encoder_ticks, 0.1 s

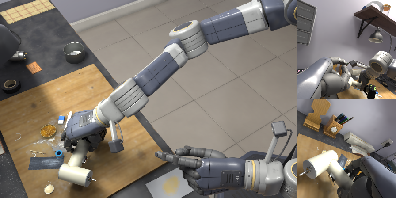R joints 35 62 -68 63 19 -73 54, 670 -317 84, 2 -12 -99, 87 -49 8, 29, tips 20 29 124, 23 76 126, 3 70 123, -14 66 123, -28 86 110. L joints -80 58 96 101 26 -67 -32, 521 -100 218, 20 -88 -43, -92 -2 -39, 0, tips 33 -78 94, 29 -110 121, 5 -41 64, -9 -38 59, -22 -37 55. Torso joints 526. Camera 776 155 802, -36 -55 -75, -84 55 1
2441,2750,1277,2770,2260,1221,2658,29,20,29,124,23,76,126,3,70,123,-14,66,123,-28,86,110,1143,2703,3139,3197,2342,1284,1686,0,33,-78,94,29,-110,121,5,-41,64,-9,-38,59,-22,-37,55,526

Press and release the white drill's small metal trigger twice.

2435,2810,1320,2768,2360,1146,2614,14,19,63,108,23,61,124,4,59,119,-13,58,120,-27,86,109,1139,2728,3132,3097,2336,1391,1642,0,33,-78,94,29,-110,121,5,-41,64,-10,-38,58,-21,-37,55,525
